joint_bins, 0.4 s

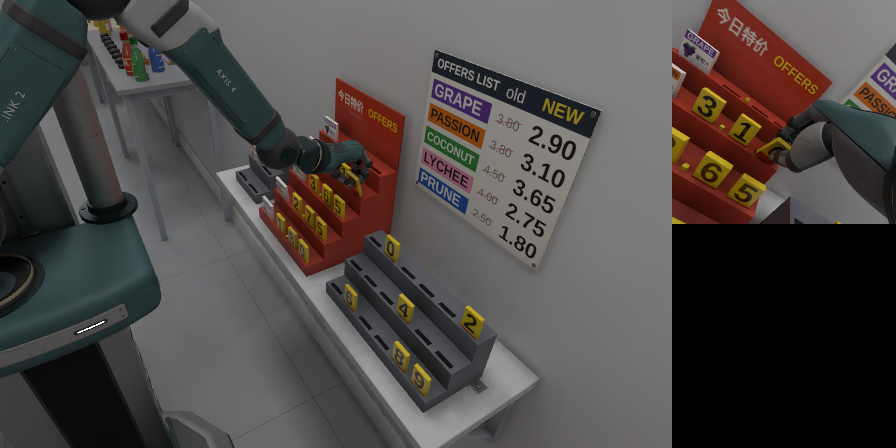R joints -95 36 111 -29 8, -16 642 207, -12 42 -90, 3 91 42, 4, tips 15 35 124, 23 54 125, 6 55 125. Torso joints 665. Base. Camera 651 173 688, -68 43 -60, 52 85 2

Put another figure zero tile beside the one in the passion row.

127 132 109 163 119 0 128 128 128 128 128 128 128 128 128 128 128 128 128
